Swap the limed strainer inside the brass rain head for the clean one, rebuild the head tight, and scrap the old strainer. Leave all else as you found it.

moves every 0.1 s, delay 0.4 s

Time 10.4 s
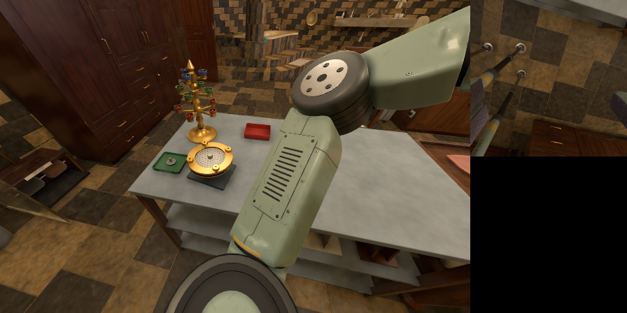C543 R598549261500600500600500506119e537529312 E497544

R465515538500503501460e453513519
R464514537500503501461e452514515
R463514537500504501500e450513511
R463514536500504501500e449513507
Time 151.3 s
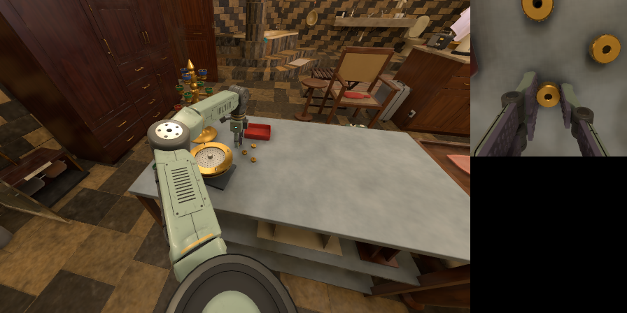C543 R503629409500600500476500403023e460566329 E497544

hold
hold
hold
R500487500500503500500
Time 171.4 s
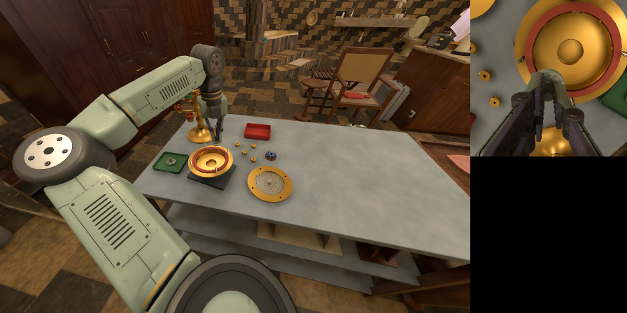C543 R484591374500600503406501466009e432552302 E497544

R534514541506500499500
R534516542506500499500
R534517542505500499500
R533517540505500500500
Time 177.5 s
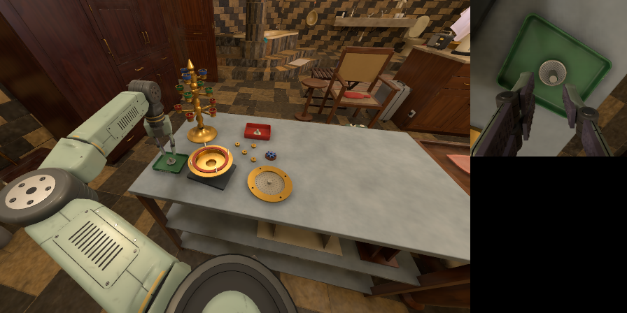C543 R429614378500600500405500468030e420566289 E497544

R501510500
hold
hold
R500499500500500499470
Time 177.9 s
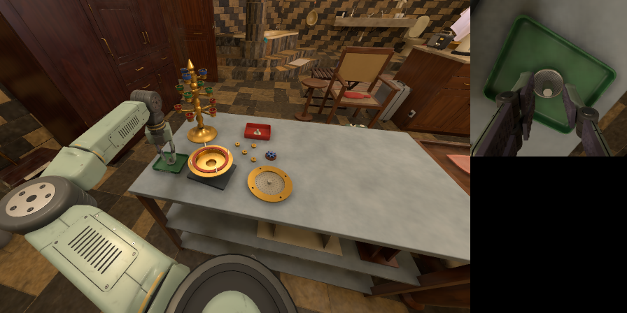C543 R427622377500600500405500468030e418570287 E497544

hold
R500500500500500500500
hold
hold
hold
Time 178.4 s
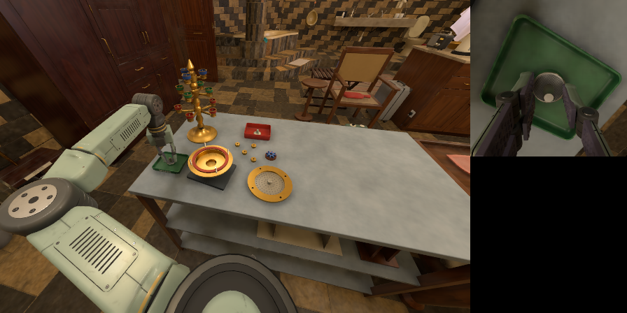C543 R428624377500600500405500468030e418571287 E497544

hold
hold
hold
hold
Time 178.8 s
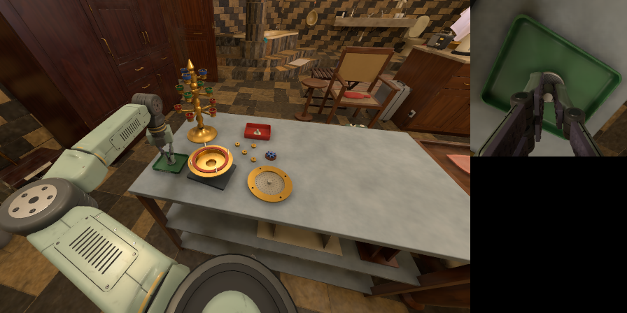C543 R428624377500600500405500468010e418571287 E497544

hold
hold
R500493500
R500485500
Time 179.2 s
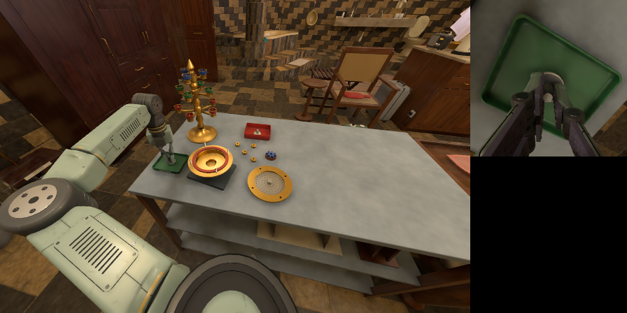C543 R428624377500600500405500469009e418571287 E497544

R500476500
R500468500
R504459499
R510454498
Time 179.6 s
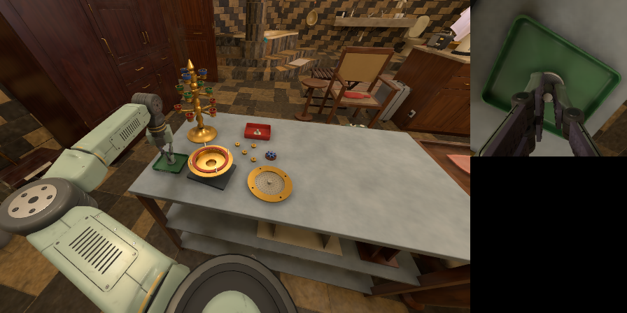C543 R428623377500600500405500468009e418571287 E497544

R521457494
R532465491
R540478489
R546488488
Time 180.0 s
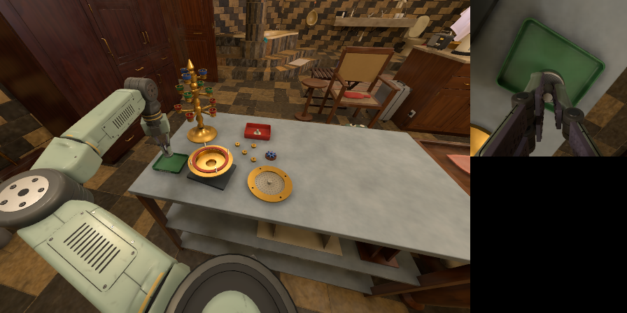C543 R428609377500600500405500468009e420564288 E497544

R548494487
R550497486
R549500486e503498505
R546503487e504500509
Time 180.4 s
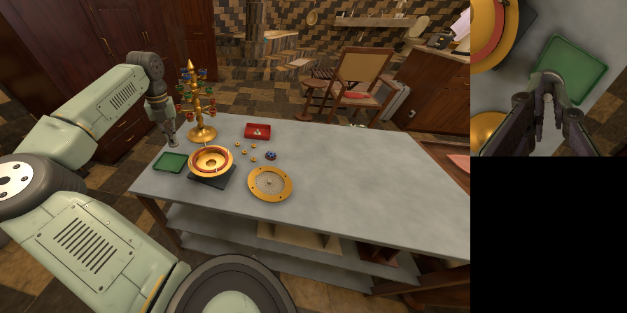C543 R441594373500600501405500469009e422555287 E497544

R540505490
R528505493
R515503496
R505501499
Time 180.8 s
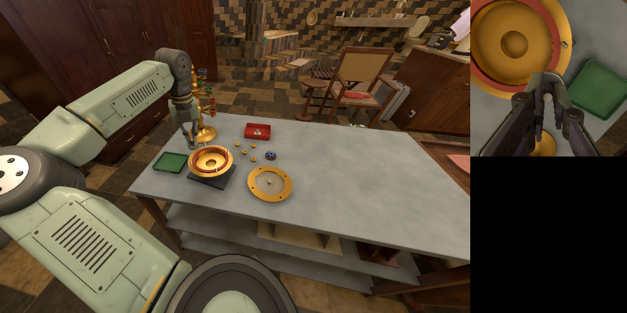C543 R462592367499600501405500468009e423553288 E497544

hold
hold
R500512500
R500525500
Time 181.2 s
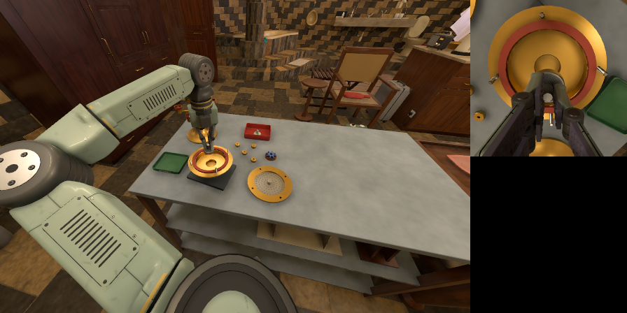C543 R475594364500600500405500468009e425552291 E497544

R499532500
R499530500
R500524500
R500517500
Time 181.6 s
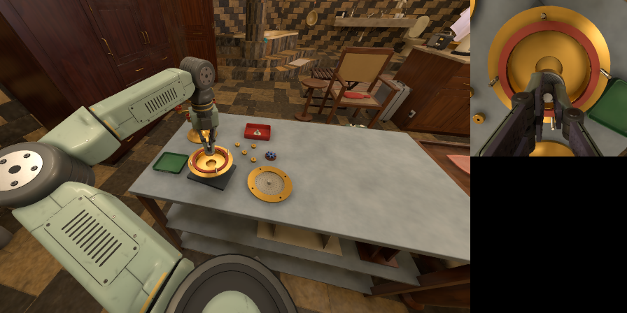C543 R476598364500600500405500469009e425553291 E497544

R500514500
R500512500
R500508500
hold
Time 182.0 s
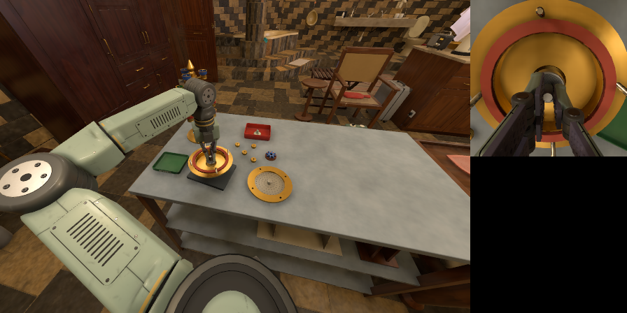C543 R476610364500600500405500468009e423559291 E497544

hold
R500502500500500500521
hold
hold
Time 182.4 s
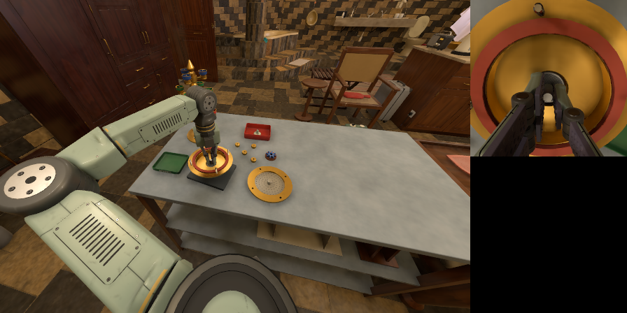C543 R476614364500600500405500469009e422561291 E497544

hold
R500499500
hold
hold
hold
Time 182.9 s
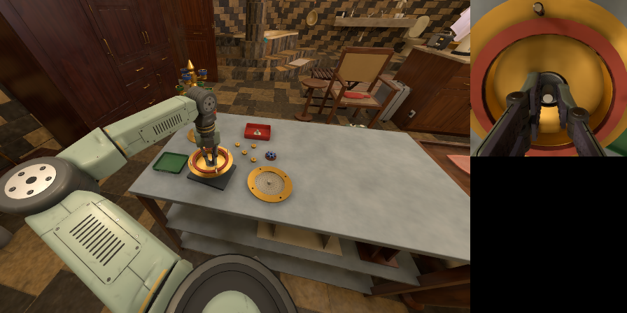C543 R476615364500600500405500468020e422562291 E497544

R500487500
R500473500500500500536
R501462501
R505459502
